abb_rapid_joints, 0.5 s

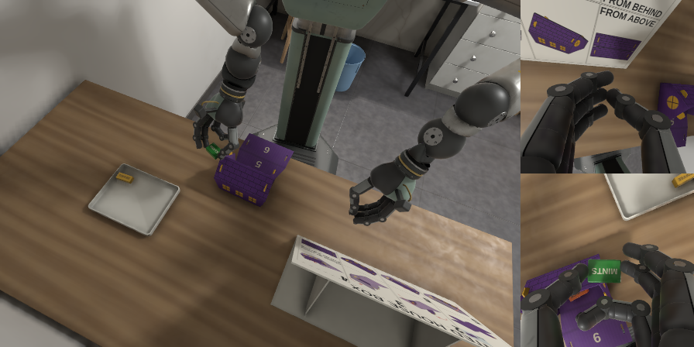R joints 113 26 -123 120 -74 -19 -63, 541 -184 953, 44 -21 -87, -43 -90 0, 36, tips 0 -31 145, 23 26 147, 0 23 148, -23 -21 98. L joints 104 53 -114 107 -45 -2 -132, 612 200 958, 38 -34 -86, -15 -94 30, 0, tips 0 8 145, 23 -2 146, 0 -7 148, -23 -5 146. Torso joints 742. Camera 942 29 1577, -50 -10 -86, -28 96 5
T_ROB_R: MoveAbsJ [112.7,25.7,-122.9,119.7,-73.6,-19.5,-62.8], vmax, fine, tool0;
T_ROB_R: g_MoveTo 36.1;
T_ROB_R: Set_thumb [0.0,-31.1,144.6];
T_ROB_R: Set_index [23.0,26.3,146.8];
T_ROB_R: Set_middle [0.0,22.6,148.4];
T_ROB_R: Set_ring [-23.0,-21.5,97.5];
T_ROB_L: MoveAbsJ [103.7,53.3,-114.3,106.7,-45.1,-2.0,-132.3], vmax, fine, tool0;
T_ROB_L: g_MoveTo 0.0;
T_ROB_L: Set_thumb [0.0,7.6,144.8];
T_ROB_L: Set_index [23.0,-2.4,146.0];
T_ROB_L: Set_middle [0.0,-6.9,147.5];
T_ROB_L: Set_ring [-23.0,-5.2,145.7];
Set_torso [741.6];

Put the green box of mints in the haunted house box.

T_ROB_R: MoveAbsJ [109.6,15.0,-119.6,127.4,-73.3,-23.4,-59.2], vmax, fine, tool0;
T_ROB_R: g_MoveTo 21.4;
T_ROB_R: Set_thumb [0.0,-24.9,143.4];
T_ROB_R: Set_index [23.0,26.2,146.9];
T_ROB_R: Set_middle [0.0,14.4,146.3];
T_ROB_R: Set_ring [-23.0,-21.3,97.5];
T_ROB_L: MoveAbsJ [103.7,53.2,-114.3,106.6,-45.1,-2.0,-132.2], vmax, fine, tool0;
T_ROB_L: g_MoveTo 0.5;
T_ROB_L: Set_thumb [0.0,4.5,143.6];
T_ROB_L: Set_index [23.0,-1.6,145.6];
T_ROB_L: Set_middle [0.0,-3.7,146.5];
T_ROB_L: Set_ring [-23.0,-5.1,145.6];
